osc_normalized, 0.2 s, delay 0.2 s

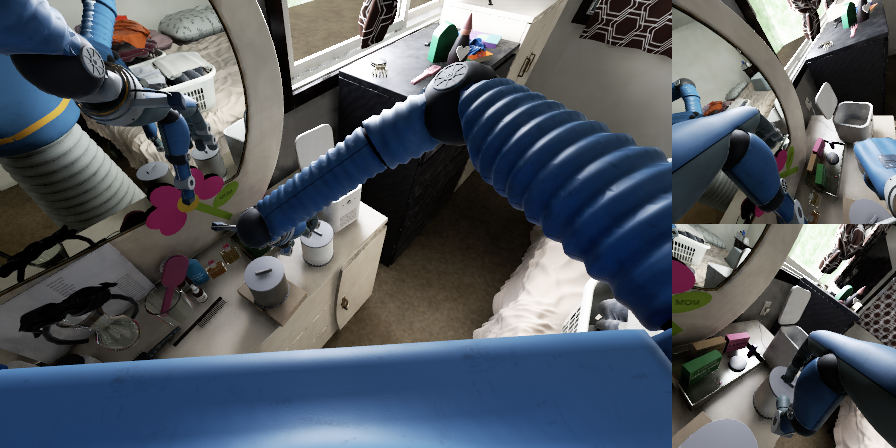R 623 90 991, 9 -4 -100, 91 -40 10, 15, tips 30 46 176, 31 104 179, 11 70 120, -18 64 106. L 629 285 1278, 0 0 -100, -100 0 0, 154, tips 26 17 196, 37 -167 198, 7 -168 200, -22 -169 194. Camera 99 -1 1698, 63 -4 -78, -6 -100 0

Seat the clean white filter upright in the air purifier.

[0.122, -0.123, -0.070, 0.005, 0.000, -0.179, 0.81, 0.000, 0.000, 0.000, 0.000, 0.000, 0.000, 0.000, 0.000, 0.000, 0.000, 0.000, 0.000, 0.000, 0.000, 0.000, 0.000, 0.000, 0.000, -1.00, 0.000, 0.000, 0.000, 0.000, 0.000, 0.000, 0.000, 0.000, 0.000, 0.000, 0.000, 0.000]
